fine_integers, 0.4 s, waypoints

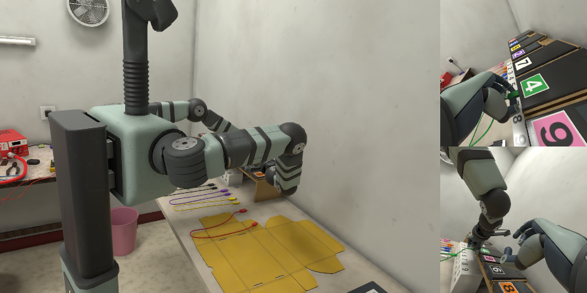R 560 -3 217, 24 83 -50, 54 31 78, 13, tips 14 21 91, 14 58 91, 5 36 62, -8 34 56. L 647 214 105, 37 9 -92, -2 -99 -10, 0, tips 8 -33 88, 15 -51 92, 5 -38 53, -8 -36 47. Base. Camera -311 -718 647, 65 68 -33, 74 -67 8
56026,-301,21712,-9449,-24767,-15290,1324,1445,2107,9077,1419,5756,9126,541,3627,6201,-847,3401,5555,64684,21410,10510,-29893,596,-5800,0,837,-3343,8840,1483,-5135,9218,515,-3768,5292,-848,-3598,4735,0,0,0

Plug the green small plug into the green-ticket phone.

56226,-313,21592,-9461,-24758,-15264,1321,1461,2068,9062,1397,5746,9126,540,3620,6203,-849,3400,5565,65481,21486,10472,-29719,550,-5855,0,1921,-5595,7220,2084,-2748,7303,517,-3770,5283,-845,-3564,4760,6,0,-2
